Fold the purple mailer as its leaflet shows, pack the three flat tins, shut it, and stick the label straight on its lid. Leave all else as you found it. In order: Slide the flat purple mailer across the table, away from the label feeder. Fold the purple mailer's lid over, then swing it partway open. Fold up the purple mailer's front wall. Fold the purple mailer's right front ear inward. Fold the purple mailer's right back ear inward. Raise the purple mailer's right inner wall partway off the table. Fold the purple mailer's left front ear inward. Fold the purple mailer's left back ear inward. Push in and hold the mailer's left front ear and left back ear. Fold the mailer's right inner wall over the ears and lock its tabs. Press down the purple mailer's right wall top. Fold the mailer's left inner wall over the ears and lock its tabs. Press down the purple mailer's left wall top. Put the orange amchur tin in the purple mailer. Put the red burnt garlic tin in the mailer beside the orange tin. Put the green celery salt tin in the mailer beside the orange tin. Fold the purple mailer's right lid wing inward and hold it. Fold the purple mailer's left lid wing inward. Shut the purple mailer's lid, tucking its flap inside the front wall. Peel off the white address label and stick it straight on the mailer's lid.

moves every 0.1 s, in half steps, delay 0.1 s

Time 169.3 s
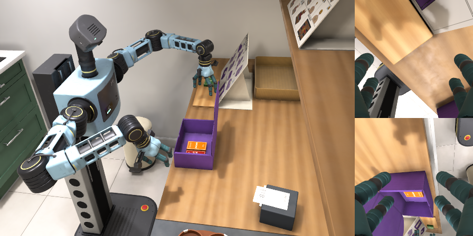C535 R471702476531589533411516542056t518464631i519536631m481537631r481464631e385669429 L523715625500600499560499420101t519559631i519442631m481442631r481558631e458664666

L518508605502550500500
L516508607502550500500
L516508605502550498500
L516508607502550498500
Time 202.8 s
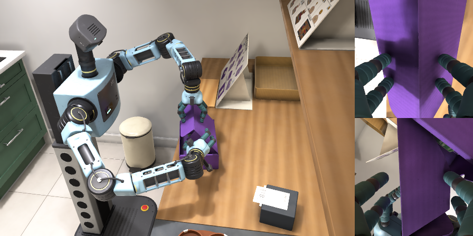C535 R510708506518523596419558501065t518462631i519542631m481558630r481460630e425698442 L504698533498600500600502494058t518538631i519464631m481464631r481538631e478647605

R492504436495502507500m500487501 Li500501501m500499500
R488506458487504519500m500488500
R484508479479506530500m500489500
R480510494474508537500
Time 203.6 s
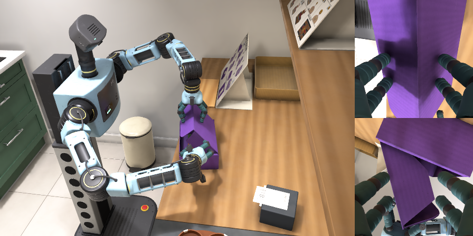C535 R506712495513544589406533498060t518462631i519538631m481538631r481462631e423691438 L504698533498600501600502494059t518538631i519463632m481462631r481538631e478647605

R482514501473508542500
R480518504473508542500
R482528512476508537500
R488540523481506528500
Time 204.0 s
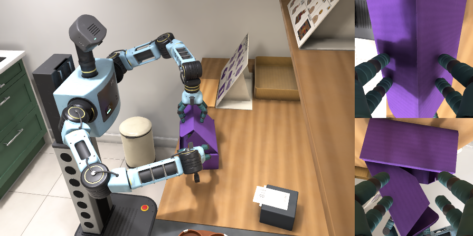C535 R503715495505559581400510499060t518462631i519538631m481538631r481462631e425688439 L504698533498600500600502494060t518538631i519462631m481462631r481538631e478647606

R493548526
R496548523 Lm500501499
R497540515
R498534509498500500500
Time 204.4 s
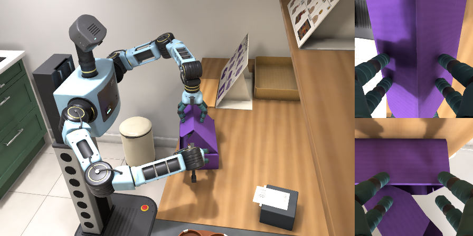C535 R502722498501564577400500501060t518462631i519538631m481538631r481462631e427689440 L504698533498600500600502494060t518538631i519462631m481462631r481538631e478647606

R497526505 Li500502501m500501500
R499516504
Li500502501
hold
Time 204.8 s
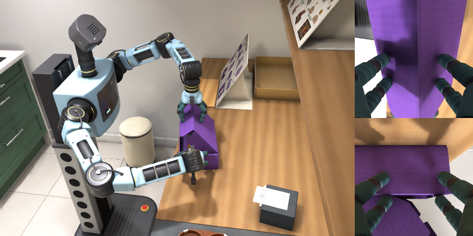C535 R502725499501564577400500501060t518462631i519538631m481537631r481461631e427690440 L503698534498600500600502494060t518538631i519462631m481462631r481538631e479647605

hold
hold
Rm500500501 Li500503500
hold
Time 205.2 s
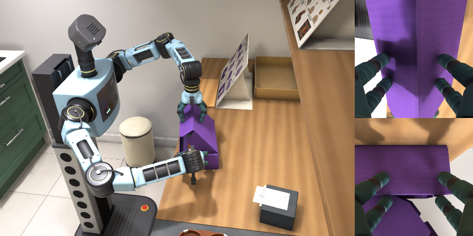C535 R502725499501563577400500501060t518462631i519538631m481538630r481462631e427690441 L503698534498600500600502494060t518538631i519462631m481462631r481538631e479647605

Rr500501500 L502504502499500496500t500495500i500501500r500495500
L500516500499496484500i500500499
L498530500498494468500t500495500r500495500
Rm500500502r500501501 L494538499498492456500t500499500i500502500m500503500r500498500
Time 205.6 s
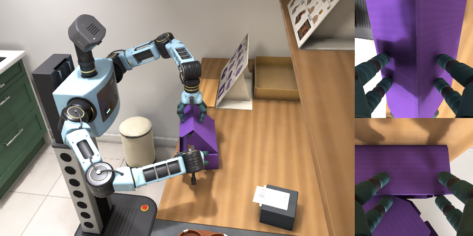C535 R502725499500563577400500501060t518462631i519538631m481538631r481462631e427690441 L503699533502600500600498495057t518534631i519461631m481461631r481535631e478646607

L490540500497494452500t500496499i500510500m500511500r500492499
L484540499499496449500r500493499
L482542499499500449500
L480542500499500453500
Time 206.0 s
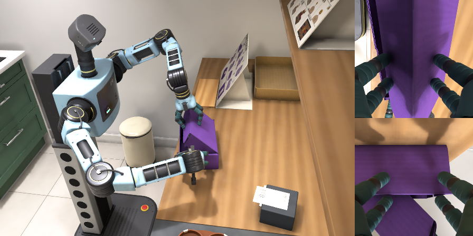C535 R502725499500563577400500501060t518462631i519538631m481537631r481462631e427690441 L502705533529596500596471499049t518531630i519466631m481466631r481530631e477642609

Rr500502500 L482538501498500460500
L488528500499500474500
L496516501
Rm500501500 L500508500499500494500m500505499
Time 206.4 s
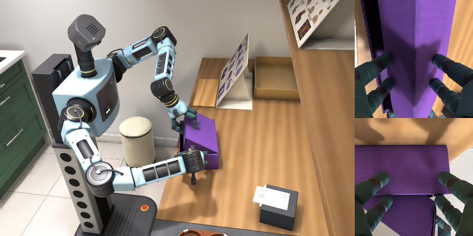C535 R502725499500563577400499501060t518462631i519538631m481537632r481462631e427690441 L499710533548588499588452499048t518530630i519466631m481466631r481530631e476640607

hold
Rr500502500 L504502501
Li500503500m500504500r500498500
L504506499501500496500
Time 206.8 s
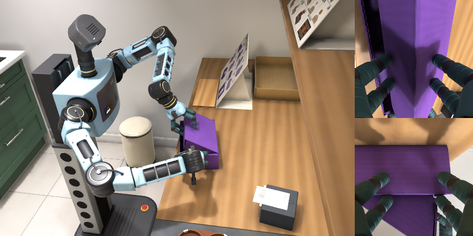C535 R502725499501563577400500501060t518462631i519538631m481538631r481462631e427690441 L499711533549587499587451499048t518530630i519466631m481466631r481530631e476640607

L500514500500500488500
L498520500501500482500
L498524498500500480500
Rr500502500 L500520498499500484500
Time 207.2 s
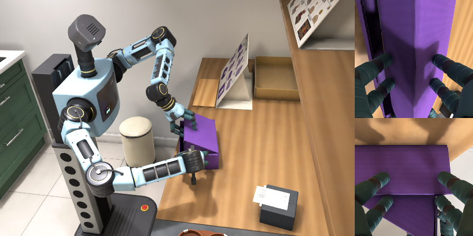C535 R502725499501563577400500501060t518462631i519538631m481538631r481462631e427690441 L498713533555583499583445498048t518530630i519466631m481466631r481530631e475640605

L502514500500500490500
Lt500500501
Lr500499500
L504502499500500498500
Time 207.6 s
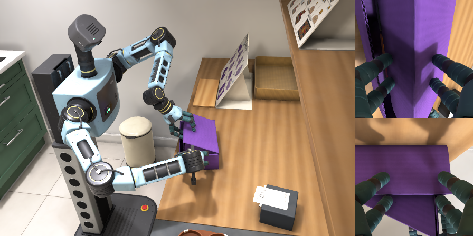C535 R502725499501563577400500501060t518462631i519538631m481538631r481462631e427690441 L498714533559581499581441498048t518530631i519466631m481466631r481530631e475640604

Li500503500m500503500e495494497
Lt500501500i500502500m500502500r500500499
Li500501500m500501500r500501500
hold
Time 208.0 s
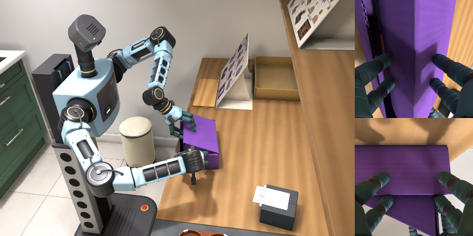C535 R502725499501563577400500501060t518462631i519538631m481538631r481462631e427690441 L498715533559581498580441498049t518531631i519466631m481466631r481530630e474639603

Rt500507500i500493500m500493500r500508500 L504500499501500504500t500501500
Rt500512500i500488500m500488500r500512500 L500500500501500516500t500503500i500499500m500500501r500502500
Rt500512500i500488500 L494500501500500531500t500505500i500498500m500498500r500505500
Rt500512500i500488500r500512500 L490500502500500543500t500506500i500497500m500497500r500506500
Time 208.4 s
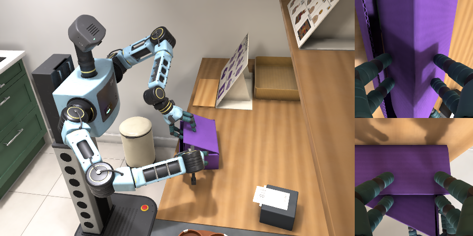C535 R502725499501563577400500501041t518472631i519529631m481537631r481465631e427690441 L497715533554584499584446497054t518534631i519464631m481464631r481533631e475640605

R500510500t500505500i500495500m500488500r500512500 L490502502501500549500t500504500r500505501
R500494492t500505500i500495500r500512500 L492502500501500551500m500499500r500504501
R503474481493502497500t500501500i500499500m500498500r500503500 L492504501501500551500t500501500
R512454465486508490500t500509498i500488497m500489498r500511497 L492504501499500551500r500501500
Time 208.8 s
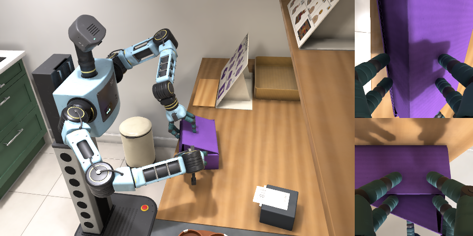C535 R502724498501564577400500501028t518478631i519523631m481530631r481473632e427690440 L496715533530595500595470497060t518538631i519462631m481462631r481539631e478645608

R520436454479514484500t500516494i500475491m500478494r500522492 L490508502499500551500
R527434448471518477500t500521491i500468485m500468489r500531487 L488516502500500545500r500499500
R533438447467520474500t500494502i500506502m500497501r500500501 L490524502501500536500t500499500
R537444448467522474500m500506504r500490505 L493528503501500524500r500498500
